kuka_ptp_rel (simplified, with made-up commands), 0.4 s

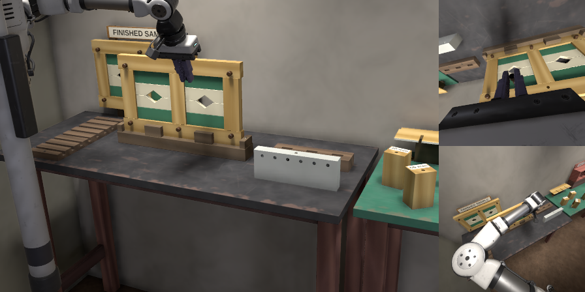R joints -41 107 86 117 96 80 101, 730 -144 256, 39 -1 -92, -1 100 -1, 11. Torso joints 672. Base. Camera -528 -890 630, 82 43 -37, 45 -89 -4

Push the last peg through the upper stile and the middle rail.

PTP_REL {A1 -8.53, A2 -0.70, A3 -2.28, A4 -1.84, A5 -2.19, A6 -0.41, A7 10.45}
GRIP(0.3)
